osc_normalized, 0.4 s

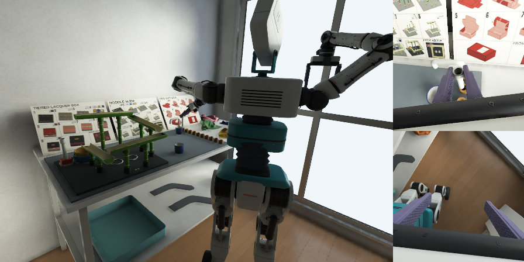R 300 -323 1225, 0 0 -100, 0 -100 0, 128. L 558 564 939, 20 74 -64, 96 -26 0, 23. Base. Camera -975 52 1285, 93 24 -28, 25 -97 3

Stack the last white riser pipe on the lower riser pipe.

[0.000, 0.000, 0.000, 0.000, 0.000, 0.000, -1.00, -0.421, 0.178, 0.274, 0.000, 0.000, 0.000, 0.98, 0.000, 0.000, 0.000]
